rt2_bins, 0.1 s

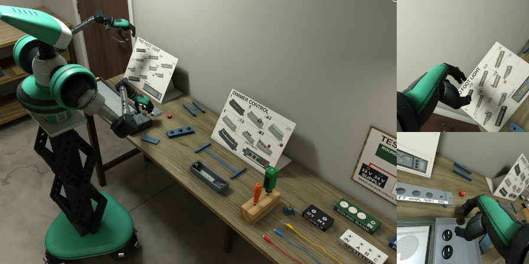R 443 -62 954, 0 0 -100, 86 -51 0, 37, tips 15 21 124, 24 73 125, 7 73 125, -10 41 64, -22 40 57. L 603 284 1249, 35 2 -94, -88 34 -32, 40, tips 15 -19 124, 23 -74 125, 6 -74 126, -10 -40 66, -22 -39 60. Base. Camera -537 -1594 2232, 53 58 -62, 74 -67 2

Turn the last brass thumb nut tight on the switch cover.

0 128 128 128 128 128 166 157 128 128 128 128 128 128 128 128 128 128 128 128 128 128 128 128 128 128 128 128 128 149 128 128 128 128 128 128 128 128 128 128 128 128 128 128 128 128 128 128
